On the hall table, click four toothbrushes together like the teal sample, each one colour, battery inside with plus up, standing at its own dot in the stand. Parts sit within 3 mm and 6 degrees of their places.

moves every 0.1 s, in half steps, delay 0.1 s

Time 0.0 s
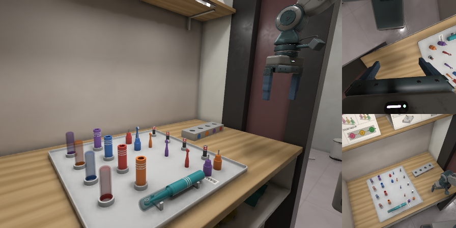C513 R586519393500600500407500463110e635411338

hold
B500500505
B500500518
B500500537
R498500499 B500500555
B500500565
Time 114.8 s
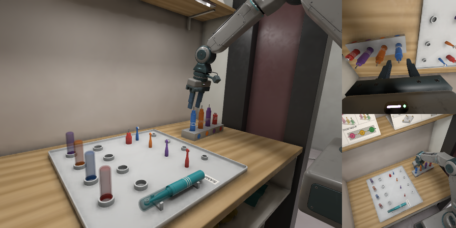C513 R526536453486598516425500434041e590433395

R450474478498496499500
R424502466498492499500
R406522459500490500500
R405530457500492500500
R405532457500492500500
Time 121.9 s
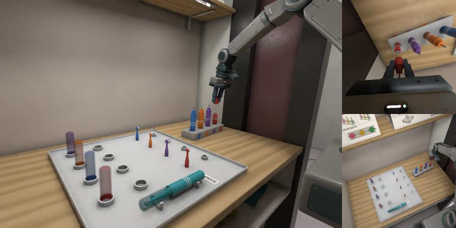C513 R560537488489598518413499450024e605438408

R502532501e495512512
R500514500e498506506
Re500502503
hold
hold
hold
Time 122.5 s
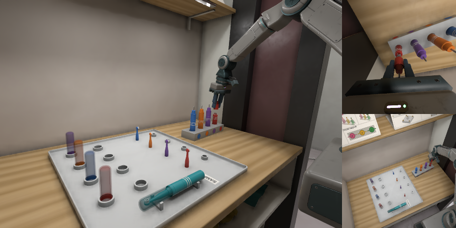C513 R561543488489598518413499450024e604440411

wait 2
R498516499
R497530500
R500534500
R502524501
R501522498
R500524500
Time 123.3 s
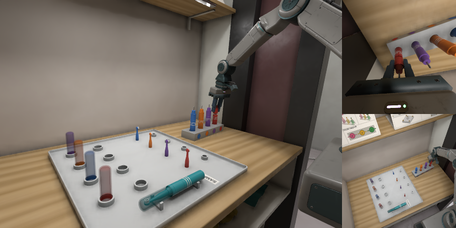C513 R561549488489598518413499450024e603443413

R500518500
hold
hold
R500504500
R500494500
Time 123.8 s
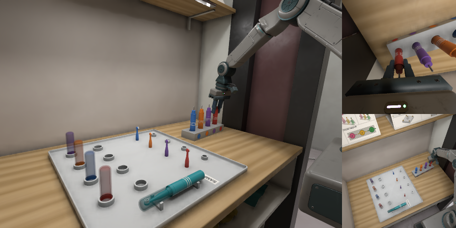C513 R561550488489598518413500450024e603444413

R500488500
R500484500
hold
R500496500
hold
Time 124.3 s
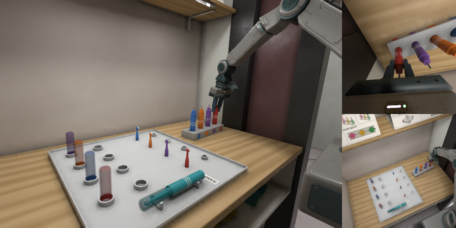C513 R561548488489598518413499450024e603443412

hold
hold
R500506500
R500512500
R500512500
R500510500
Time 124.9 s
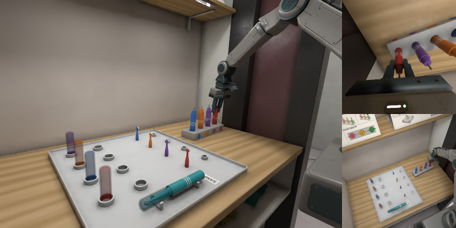C513 R561550488489598518413499450024e603443413

hold
R500502500500500500517
hold
hold
hold
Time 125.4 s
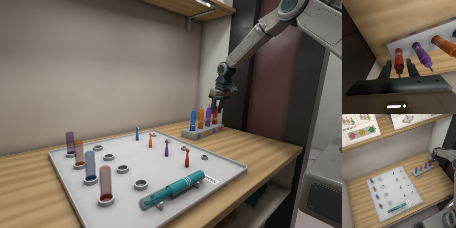C513 R561551488489598518413499450041e603444413

hold
hold
R500482500
R500458500
R501432498
R500418497
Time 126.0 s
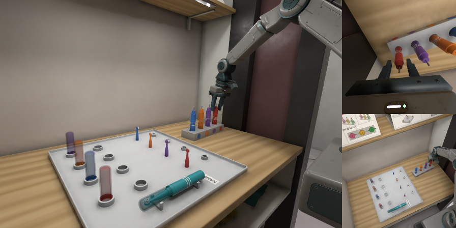C513 R561545488489598518413499450041e604442412

R498422487
R491438474
R482466447502492501500
R473492427503484503500
R469510410503480503500
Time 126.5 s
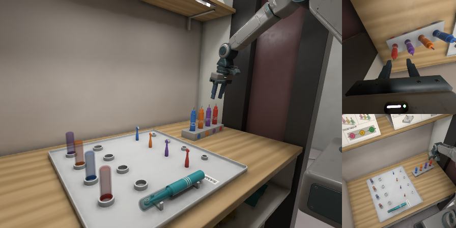C513 R559530482488598518414499448041e605433403

R466518402502480504492
R464522398503480505500
R464522398503480505500
R464522398503480505500
R464524398502482504500
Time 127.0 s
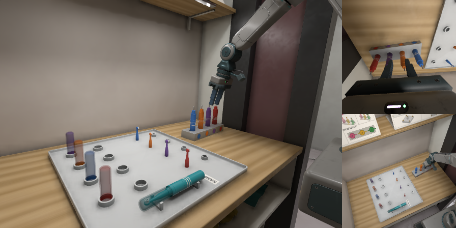C513 R549535455480596519426498432033e606425391

R464524398503482503500
R464522398503480503500
R464522398503480505500
R466522399503480505500
R464522398503482505500
